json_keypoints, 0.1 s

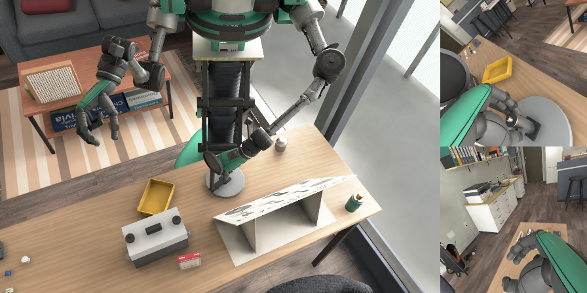R 622 -347 496, 69 30 -66, 41 -91 1, 27, tips 15 26 125, 24 67 126, 7 68 126, -10 40 66, -21 39 59. L 461 -22 84, -1 0 -100, -13 99 0, 18, tips 16 -30 125, 24 -63 125, 6 -63 125, -10 -43 56, -22 -41 51. Base. Camera 1107 -125 1109, -59 7 -80, 5 100 4
{"right": {"points": [539.2, -383.1, 574.3, 612.6, -325.3, 495.4, 631.8, -368.4, 495.8], "thumb": [14.7, 25.6, 124.5], "index": [23.5, 67.4, 125.7], "middle": [6.7, 68.0, 125.7], "ring": [-9.7, 40.1, 65.8], "little": [-21.4, 39.3, 59.4]}, "left": {"points": [462.7, -21.4, 204.0, 458.8, -3.0, 84.0, 463.6, -40.5, 84.1], "thumb": [15.7, -30.3, 124.8], "index": [23.5, -63.1, 125.0], "middle": [6.1, -63.2, 125.2], "ring": [-10.5, -43.1, 55.6], "little": [-21.8, -41.5, 50.9]}, "base": [0.0, 0.0, 0.000]}

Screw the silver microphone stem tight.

{"right": {"points": [539.4, -384.0, 574.2, 612.7, -326.0, 495.4, 632.1, -369.5, 495.7], "thumb": [14.6, 25.7, 124.5], "middle": [6.7, 68.7, 125.5], "ring": [-9.8, 40.0, 65.6], "little": [-21.2, 39.2, 59.2]}, "left": {"points": [462.9, -22.0, 204.7, 465.4, -11.4, 84.7, 459.2, -33.3, 84.8], "thumb": [16.0, -42.2, 121.5], "index": [22.6, -57.4, 123.3], "middle": [6.1, -57.9, 123.1], "ring": [-10.7, -43.5, 55.3], "little": [-21.4, -41.4, 50.9]}, "base": [0.2, -0.2, 0.000]}
